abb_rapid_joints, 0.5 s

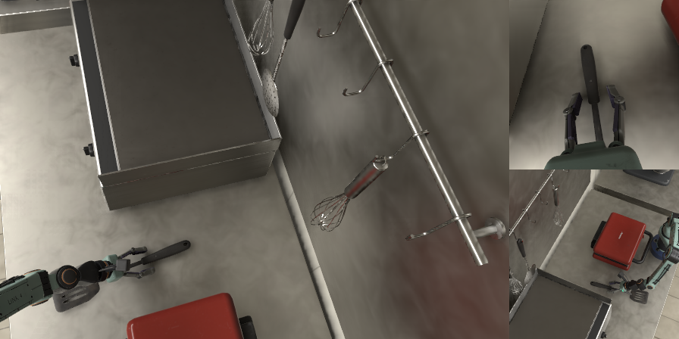R joints -54 65 -14 105 36 4 80, 408 128 18, 61 -45 -66, -59 -81 0, 43. Camera 302 -80 1027, 41 9 -91, 47 -87 13
MoveAbsJ [-53.7,65.1,-14.2,104.6,36.0,4.2,79.6], vmax, fine, tool0;
g_MoveTo 42.5;

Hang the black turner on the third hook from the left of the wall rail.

g_MoveTo 0.0;
